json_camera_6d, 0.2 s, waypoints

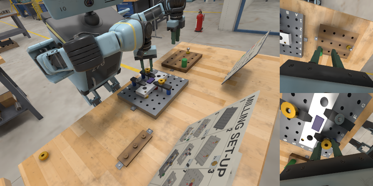R 41 -129 762, 15 74 65, -99 10 11, 32. L 210 -310 826, 14 74 66, 65 -57 50, 34. Base. Camera 508, -15 -74 -65
{"right": {"position": [0.041, -0.129, 0.762], "rotation": [-0.020, 0.662, -0.749, -0.989, 0.096, 0.112], "gripper": 0.032}, "left": {"position": [0.210, -0.310, 0.826], "rotation": [-0.745, -0.363, 0.560, 0.653, -0.570, 0.499], "gripper": 0.034}, "base": [0.000, 0.000, 0.000]}

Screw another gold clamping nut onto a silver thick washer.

{"right": {"position": [0.041, -0.127, 0.763], "rotation": [-0.022, 0.662, -0.749, -0.989, 0.095, 0.113], "gripper": 0.047}, "left": {"position": [0.211, -0.309, 0.825], "rotation": [-0.745, -0.363, 0.560, 0.653, -0.570, 0.499], "gripper": 0.034}, "base": [0.000, 0.000, 0.000]}
